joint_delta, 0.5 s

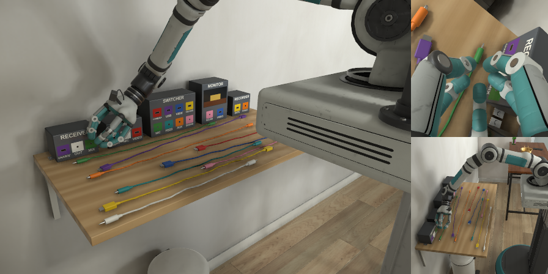R joints -9 67 73 67 54 -21, 686 294 984, 2 75 -66, 95 -22 -22, 23, tips 0 -20 147, 19 -5 147, 13 13 147, -11 16 147, -20 -6 147. Torso joints 862. Base. Camera -161 588 1336, 71 -59 -38, -63 -77 1

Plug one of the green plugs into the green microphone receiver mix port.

R471401661628349572477t500511500i489502500m492493500r505492500l509502500 B500500500
